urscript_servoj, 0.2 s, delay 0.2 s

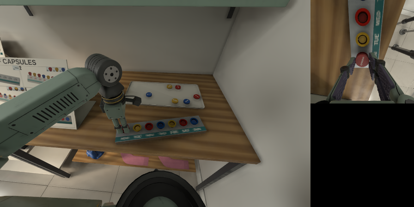R joints -103 104 64 132 62 99 41, 488 168 861, 0 0 -100, -97 -24 0, 35. Torso joints 514. Base. Head 6 45. Camera 237 9 1247, 71 8 -70, 11 -99 0
servoj([-1.7913, 1.8084, 1.1111, 2.3052, 1.0788, 1.7333, 0.7155])
rq_move(180)
set_torso([0.514])
set_base([0.000, 0.000, 0.0000])
set_head([0.1055, 0.7768])

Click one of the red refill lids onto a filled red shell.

servoj([-1.7927, 1.7929, 1.1412, 2.3248, 1.1089, 1.7160, 0.7111])
rq_move(252)
